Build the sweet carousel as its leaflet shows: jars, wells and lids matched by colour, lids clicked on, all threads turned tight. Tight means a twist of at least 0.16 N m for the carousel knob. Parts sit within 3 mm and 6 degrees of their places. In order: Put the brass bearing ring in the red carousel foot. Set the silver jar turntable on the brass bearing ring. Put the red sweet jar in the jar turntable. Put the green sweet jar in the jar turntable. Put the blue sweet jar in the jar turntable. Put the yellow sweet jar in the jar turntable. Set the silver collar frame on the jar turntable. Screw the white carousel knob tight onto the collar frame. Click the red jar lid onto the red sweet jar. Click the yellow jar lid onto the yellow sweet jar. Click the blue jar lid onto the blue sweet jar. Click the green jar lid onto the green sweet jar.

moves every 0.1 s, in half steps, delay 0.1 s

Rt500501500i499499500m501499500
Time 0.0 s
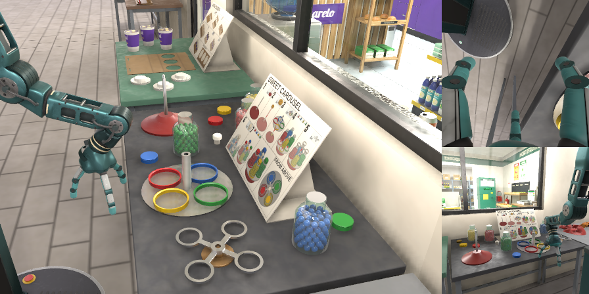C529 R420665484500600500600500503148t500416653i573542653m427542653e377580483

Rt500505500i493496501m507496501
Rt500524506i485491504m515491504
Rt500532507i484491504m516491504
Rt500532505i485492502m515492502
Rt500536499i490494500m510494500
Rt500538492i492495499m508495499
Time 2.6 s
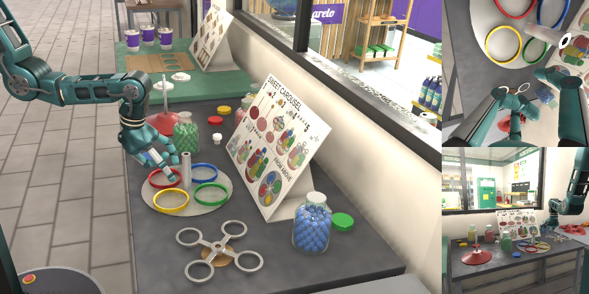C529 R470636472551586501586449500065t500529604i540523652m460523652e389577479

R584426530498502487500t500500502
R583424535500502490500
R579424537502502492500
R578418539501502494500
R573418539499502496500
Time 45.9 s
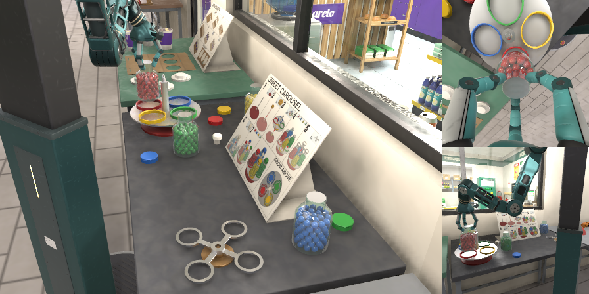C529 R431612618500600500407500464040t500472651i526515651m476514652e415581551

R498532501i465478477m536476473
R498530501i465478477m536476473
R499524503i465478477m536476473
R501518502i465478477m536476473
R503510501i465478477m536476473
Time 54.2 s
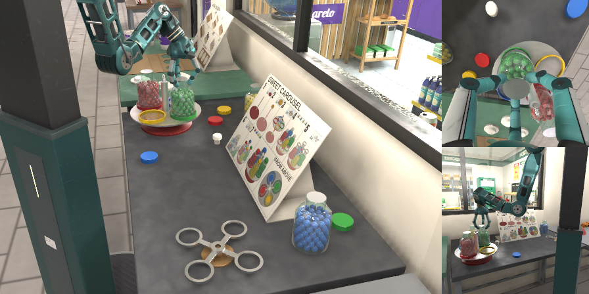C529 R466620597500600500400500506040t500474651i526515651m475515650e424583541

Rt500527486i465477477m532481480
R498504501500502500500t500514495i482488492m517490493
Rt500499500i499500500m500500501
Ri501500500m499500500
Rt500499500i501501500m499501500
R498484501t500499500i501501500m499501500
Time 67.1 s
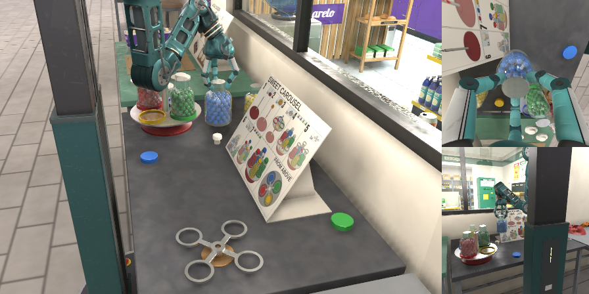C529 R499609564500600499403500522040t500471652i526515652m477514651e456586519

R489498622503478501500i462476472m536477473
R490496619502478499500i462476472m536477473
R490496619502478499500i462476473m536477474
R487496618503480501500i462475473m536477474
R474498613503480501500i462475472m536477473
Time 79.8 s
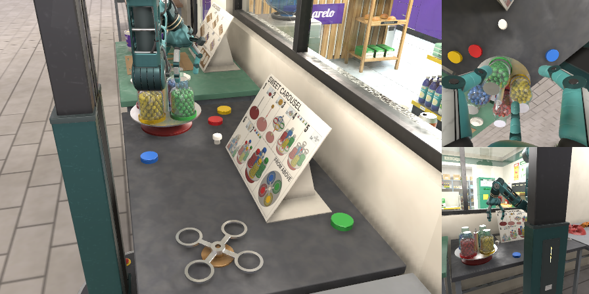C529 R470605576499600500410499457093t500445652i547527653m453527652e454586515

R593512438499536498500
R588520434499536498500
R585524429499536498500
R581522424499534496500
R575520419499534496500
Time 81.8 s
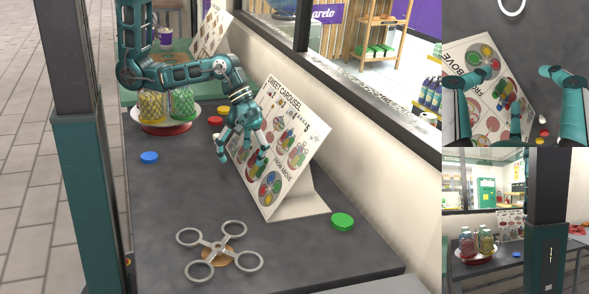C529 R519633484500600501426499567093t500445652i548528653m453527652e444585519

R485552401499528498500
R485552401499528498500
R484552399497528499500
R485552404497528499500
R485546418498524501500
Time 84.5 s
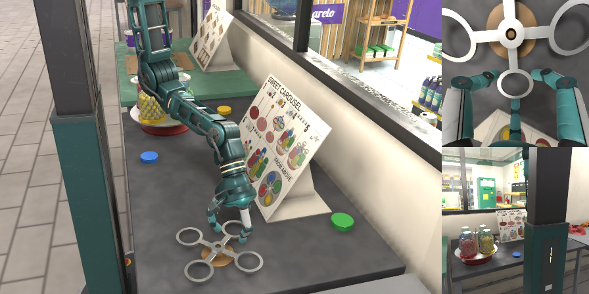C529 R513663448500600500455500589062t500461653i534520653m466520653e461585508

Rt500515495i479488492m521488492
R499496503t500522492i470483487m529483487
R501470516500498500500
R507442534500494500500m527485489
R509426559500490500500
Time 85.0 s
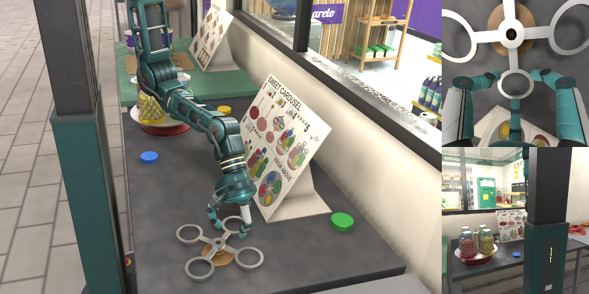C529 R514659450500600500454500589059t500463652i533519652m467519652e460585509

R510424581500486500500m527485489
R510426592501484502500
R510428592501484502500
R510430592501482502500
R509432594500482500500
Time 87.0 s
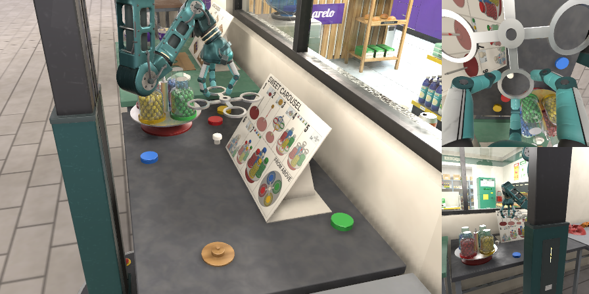C529 R498608550500600499402501521059t500463652i533519652m467519652e448585507

R447492607501458502500i471485488m528486489
R449490608501458502500i471485488m528486489
R449488608501460502500i471485488m528486489
R444490605501464502500i471485488m528486489
R435494599500470500500i471485488m528487489
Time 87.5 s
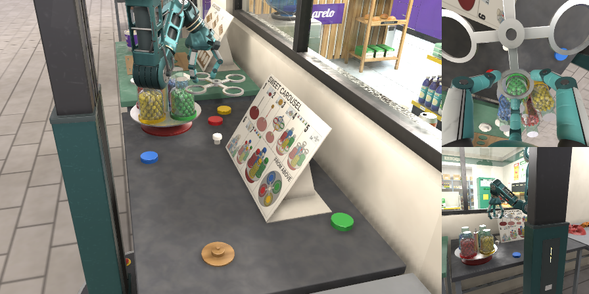C529 R484606577500600500401500485059t500463652i533519652m467519652e455586519

R423498592500474500500i471485488m528487489
R414502584501480502500i471485488m528487489
R410506577501484502500i471485488m528487489
R406510572500486500500i471485488m528487489
R404510572500488500500i471486488m528487489
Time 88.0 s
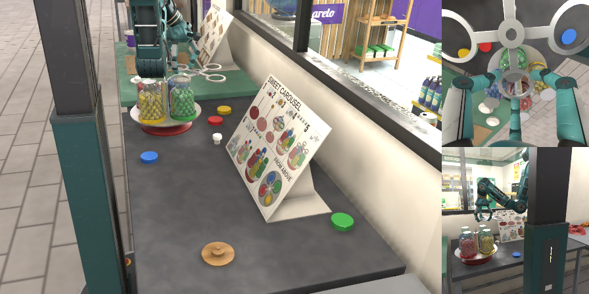C529 R463607598500600499406500466059t500463652i533519652m467519652e452583535

R403512567501490502500i471486488m528487489
R401514564501490502500i471486488m528487489
R403514560501492502500i470486488m528487489
R414510552502494499500i470486488m528487489
R434508541502496499500i470486488m529487489
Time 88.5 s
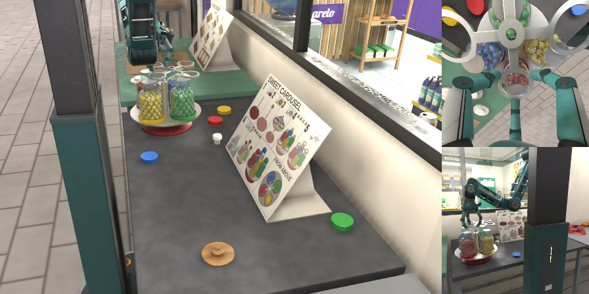C529 R437610614500600499409500458059t500463652i533519652m467519652e443578548

R462504522i470486488m529487489
Ri470486488m529487489
R500500500i470486488m529488489
Ri470486488m529488489
R502502499i470486488m529488489
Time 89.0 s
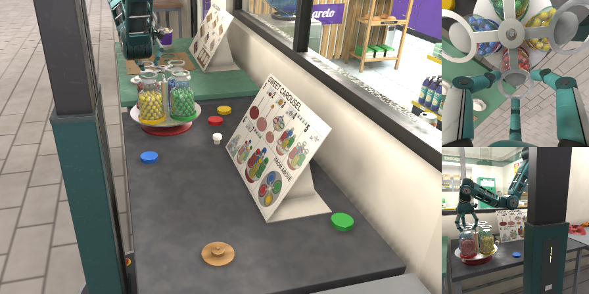C529 R430611618500600500410500457059t500463652i533519652m467519652e438575553

R502516499499498498500i470486488m529488489
R502532499498498497500i470486488m529488489
R502536499i470486488m529488489
R502528499i470486488m529488489
R502524499i470486487m529488488
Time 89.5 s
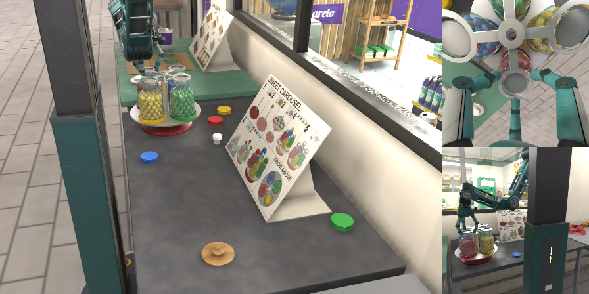C529 R431617618501600499410501456059t500463652i533519652m467519652e439576552

R502524499i470486487m529488488
R500522500i470486488m529488489
R500520500i470487488m529488489
R500514500i470487488m529488489
Ri470487488m529488489
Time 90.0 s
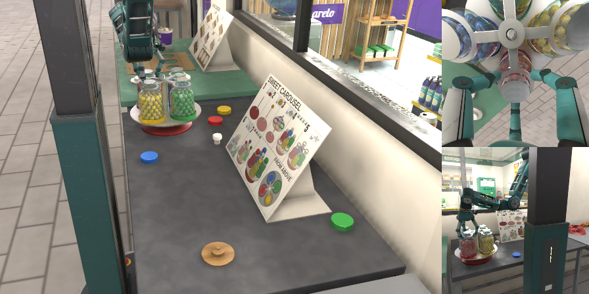C529 R431623618502600499410501456059t500463652i533519652m467519652e439577551

Ri470487488m529488489
Ri470487488m529488489
Rt500515496i477490492m522491493
Rt500505499i492496498m508497498
R500500500500502500500t500499500i501500500m499500500
Rt500499500
R500494500500498500500t500499500i501501500m499501500
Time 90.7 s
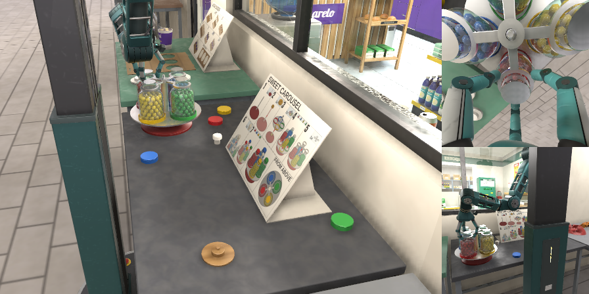C529 R431623618502600499410501457062t500462652i535520652m466520652e439577551

R500468500t500498500i501501500m499501500
R504440499t500494500i504503500m495503500
R529426500t500488500i509505500m489506500
R558432496t500490500m491505500
R586450491498502501500
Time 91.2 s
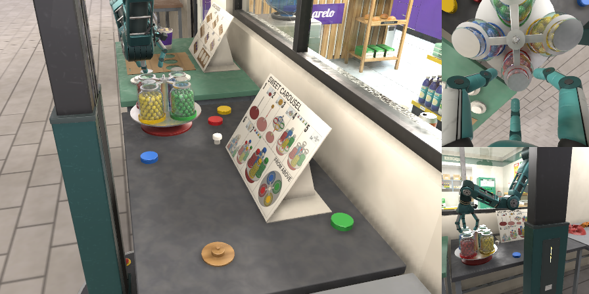C529 R434611618502600500410501456078t500453652i541523652m459524652e439576552

R602464486
R608476481500502500500
R608482477500504500500
R607490472500504500500
R605496469500506500500
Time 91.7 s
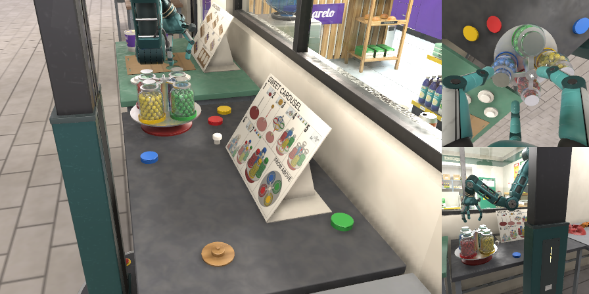C529 R461603614500600499409500458085t500449652i544526652m455526652e449578550

R601508464499506498500
R601518459501508497500
R594534452502508499500
R583546448502508499500
R568562443500508500500
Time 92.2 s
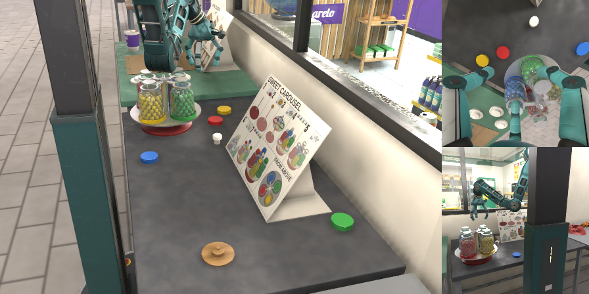C529 R486608604500600500407500464086t500449652i544526652m455526652e458581542

R554574441500508500500
R537582438
R523586435501504497500
R513588435501504497500
R509588435
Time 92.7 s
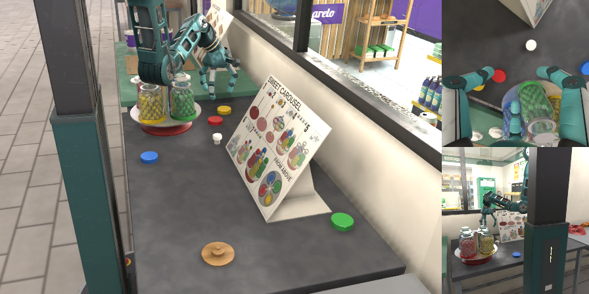C529 R498628588500600499405500469086t500449652i544526652m455526652e458585525

R507590437500502500500
R504588439500502500500
R501576446
R499558457502502499500
R498532477
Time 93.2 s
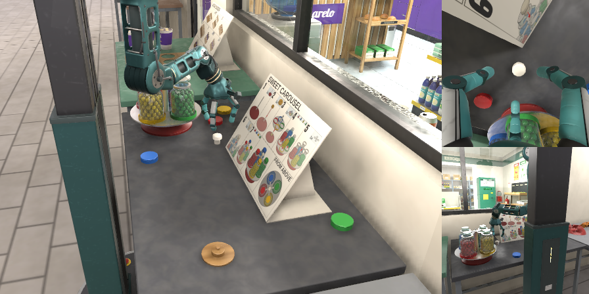C529 R499650573499600500405499470086t500449652i544526652m455526652e452586511

hold
hold
hold
R501522502t500506500i495497500m505497500
R500542500t500511500i490494500m510494500
R500544500t500512500i490494500m511494500
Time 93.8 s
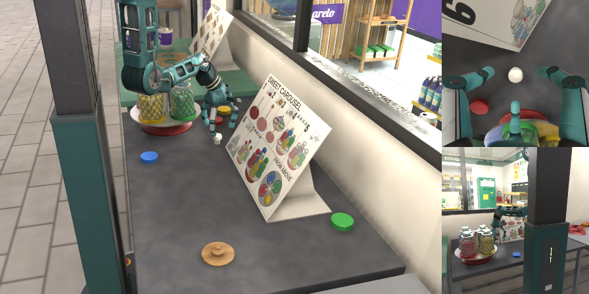C529 R499654571500600500404500471084t500450652i544525652m456525652e450585509

R501534502t500512500i490494500m510494500
R501520502t500507500
Rt500505499i492496498m507496499
Rt500501500i499499500m501500500
Ri499500500m501499500
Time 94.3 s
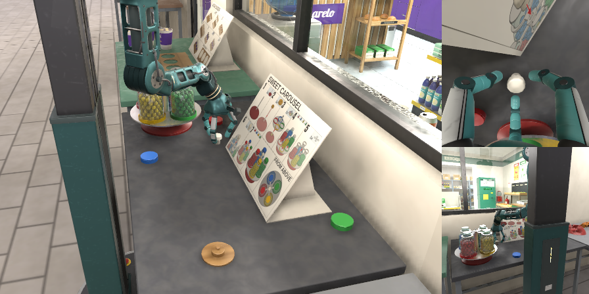C529 R499661571500600500404500471054t500465652i531518652m469518652e451585511

Rt500508498i491495497m510495497
Rt500501501i499499501m501499501
Rt500504499i495497499m505497499
Rt500510497i487493496m512493496
Rt500503501i498499501m502499501
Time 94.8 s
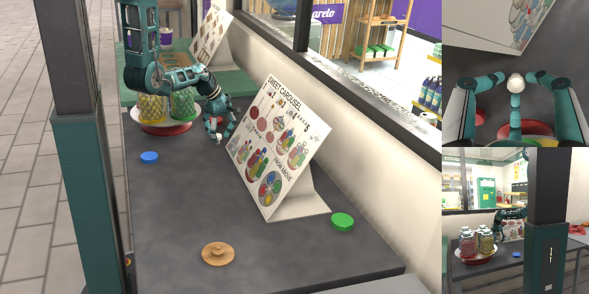C529 R499661571500600500404500471042t500470651i525515651m475515651e451585511

Rt500501502i499500502m501500502
Rt500498501i500500501m500500501
Rt500515494i481489491m519489491
Rt500528485i466481477m533481477
Rt500499501i500500501m500500501
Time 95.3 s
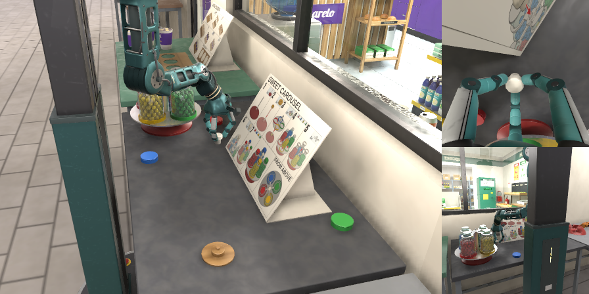C529 R499661571500600500404500471027t500477651i518510650m482511650e451585511

Rt500510496i486492493m515492493
Rt500522489i472484481m528484481
Rt500529483i465480472m536479472
R498496501m535480472
R490468500500494500500
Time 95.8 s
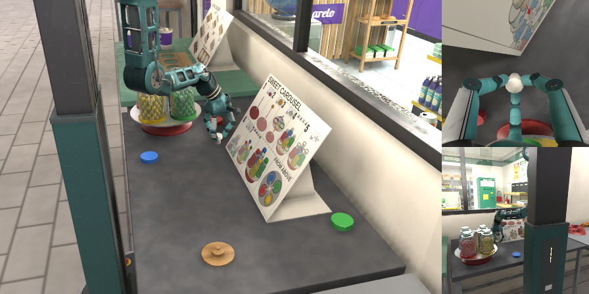C529 R499661571500600500404500471025t500478650i517510650m482510651e451585511

R480434499500488500500
R466410499500480500500
R456402499500472500500
R450398501500468500500
R446398503498468501500
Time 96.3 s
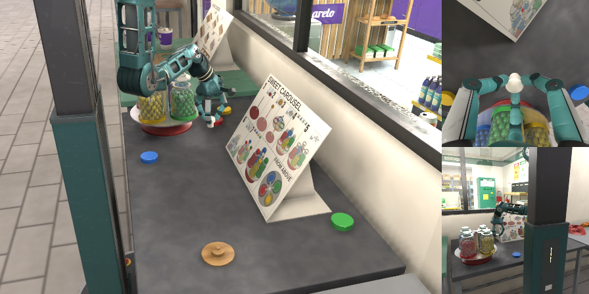C529 R491642571501600500410501456025t500478650i517510650m482510651e448585504

R442400508498466501500
R439404510499464503500
R432410518499462503500
R428416526498462501500
R424426541498460501500
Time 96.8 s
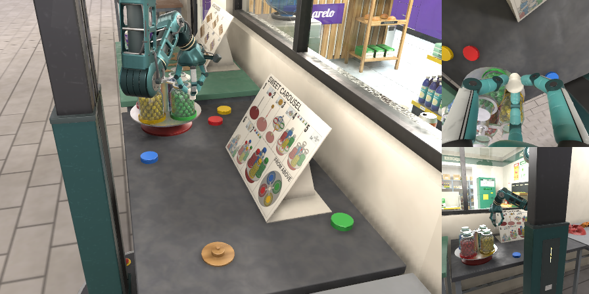C529 R476617574501600500428501430025t500478650i517510650m482510651e450584500

R423436558499460503500
R426454573499462503500
R430468585498462501500
R434482594498462501500
R439490595501462502500
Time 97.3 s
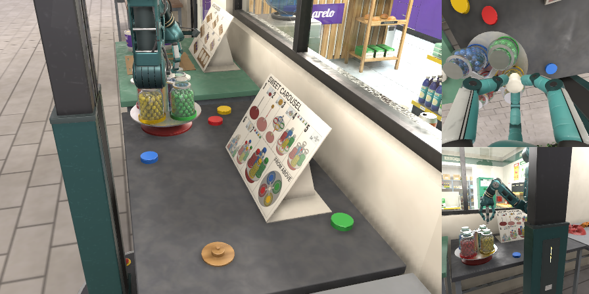C529 R457604590501600499456500410025t500478650i517510650m482510651e454586519

R450496586501468502500
R462498568501474502500
R477498540
R492500513501494502500
R498500501
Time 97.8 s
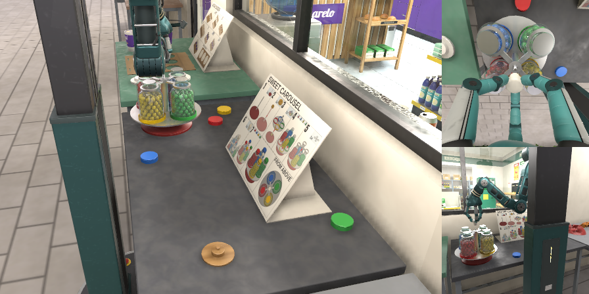C529 R446604607500600499477499403025t500478650i517510650m482510651e451583536

R502500499
R502500499
R507514500
R514528503
R513534501
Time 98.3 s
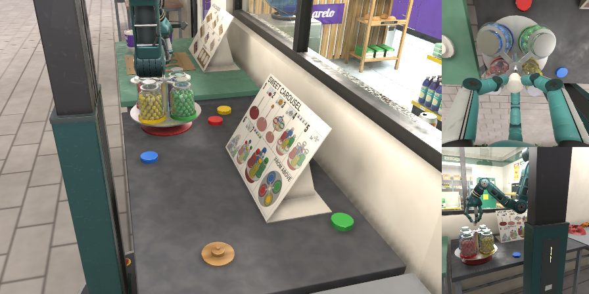C529 R447606607500600500478500403025t500478650i517510650m482510651e451583535

R509528499
R504522499
R500518500
R500512500
Rt500527485i466482473
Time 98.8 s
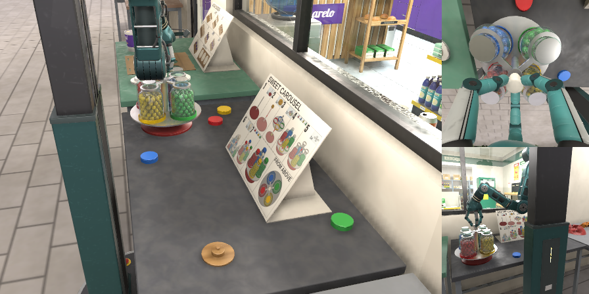C529 R448612607500600499478499403025t500478650i517510650m482510651e452584532

Ri466482473m535480472
Ri466482473
R501500502502506499500i466482473
R501500502500540500500i466482473
R503500501500580500500i466482473
R501500502500604500500i466482473
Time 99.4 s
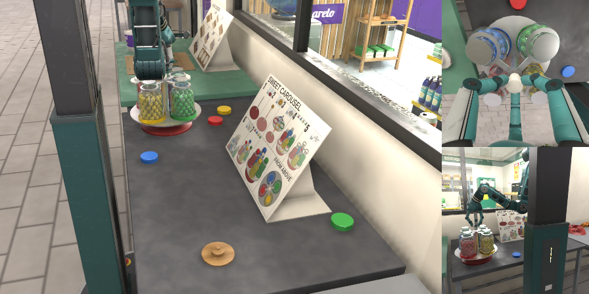C529 R448612607500600500460500408025t500478650i517510650m482510651e451584532

R501500502499606498500i466482473
R504500502499572498500i466482473
R504500502500530500500i466482473
R504500502500506500500t500526485i465482473
Ri465482473
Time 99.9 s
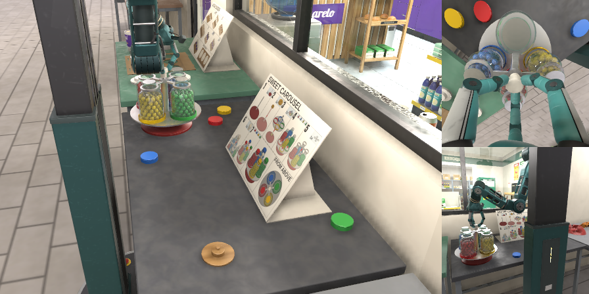C529 R448612607500600500415500447025t500478650i517510650m482510650e448582539

Rt500522489i471485480m530483479
Rt500509497i488494494m513493494
R504498502500498500500t500499500i500500501m500500501
Rt500499500i501500500m499500500
R504500502500496500500t500498500i501501500m499501500
R503500501499462498500t500498500i501501499m499501499
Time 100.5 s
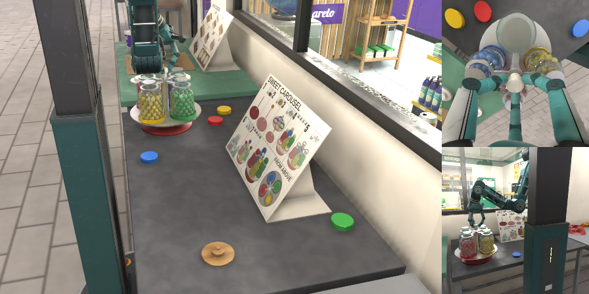C529 R448612607500600500415500447029t500476651i519511651m480512652e448582539

R502500499499420498500t500495500i504503499m496503499
R502500499498394501500t500488501i512507500m488507500
R501500497501394502500t500489501i513508501m487507501
R497498485503428501500t500492501i509505501m491505501
R494498470t500496501i504502501
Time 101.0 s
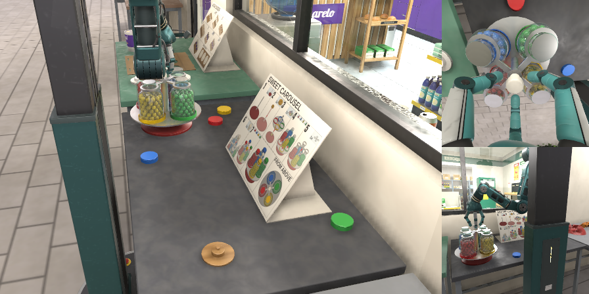C529 R449612607500600500472500404054t500465652i531518652m469518652e451584533

R504500461
R516500460498500501500
R514502456498500501500
R500502454t500505499
R479502459t500507498
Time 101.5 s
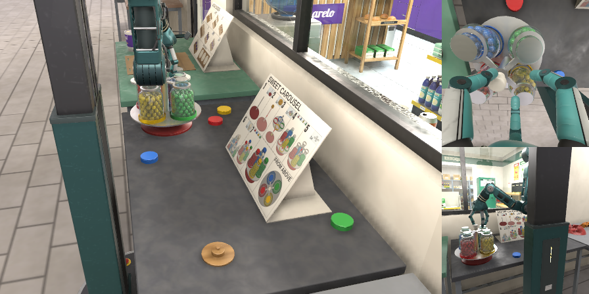C529 R451611598500600501477501403064t500455653i533519652m467519652e453585523

R459502472t500510498
R447502500t500510498
R448502526
R471502542t500499501
R499502547t500495502
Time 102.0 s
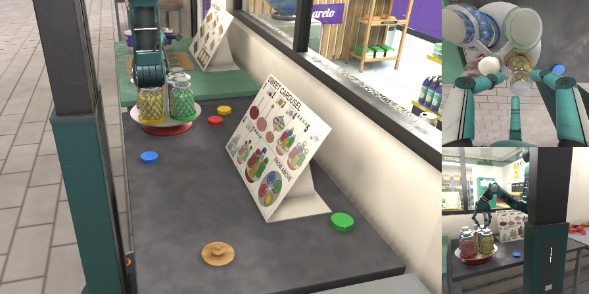C529 R442612595500600500477500403054t500470650i533519652m467519652e452585521

R526502538t500492503
R546502524t500487504
R556502500t500485504
R561506475t500488502
R536506458t500498500
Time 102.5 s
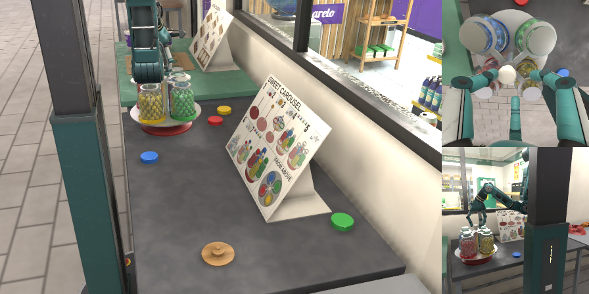C529 R447611602500600501479501402063t500456654i533519652m467519652e452585527

R507502454t500503499
R475500464t500504499
R458500481t500505499
R449500506t500507499
R447500529t500504500
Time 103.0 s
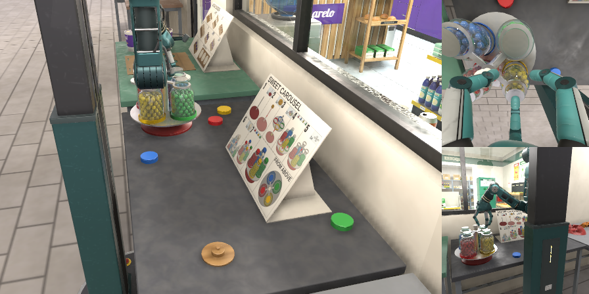C529 R448612592501600500475500403059t500462652i533519652m467519652e453586519

R469502546
R496502551t500493502
R524502542t500489503
R545502527t500486503
R557502502t500485503
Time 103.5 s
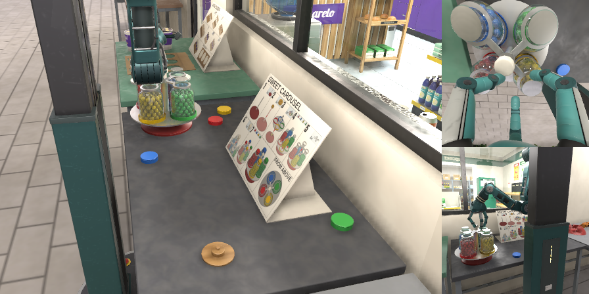C529 R442612601499600500479500402055t500468651i533519652m467519652e451585526

R556504476t500492501
R530502460
R499500457t500502500
R473500468t500506499
R459502482t500508499
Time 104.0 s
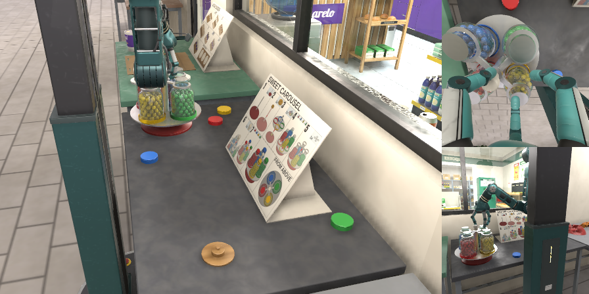C529 R451612595500600500477500403066t500452654i533519652m467519652e453586521

R450502505t500511498
R443502527t500507499
R465500544
R492502552t500494502
R523502545t500491503
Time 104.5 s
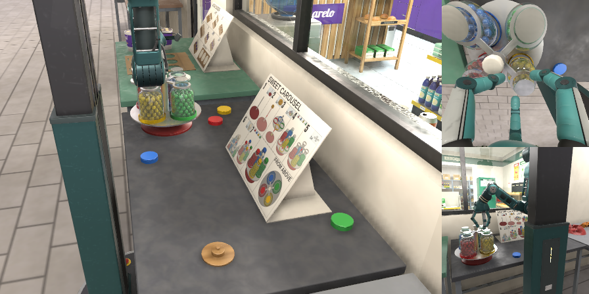C529 R441612597500600500477500403053t500472650i533519652m467519652e452585523

R546502531t500487503
R550502531t500485503
R544504533t500490502
R521500527t500497500
R504498512t500503499
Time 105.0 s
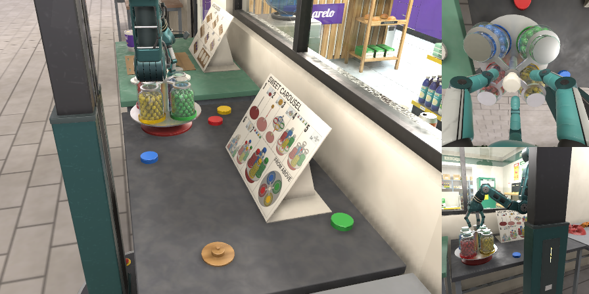C529 R449613606500600500477500403063t500457653i533519652m467519652e452584530

R492498503t500505499
hold
hold
R498502489
R491504477
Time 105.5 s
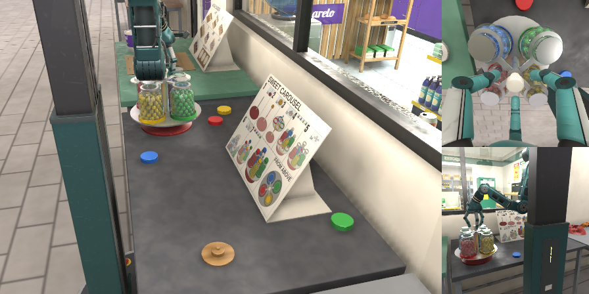C529 R448612607500600500477500403060t500461652i533519652m467519652e452584531

R502504467
R517500464
R519500460
R510502454
R490502454t500506499
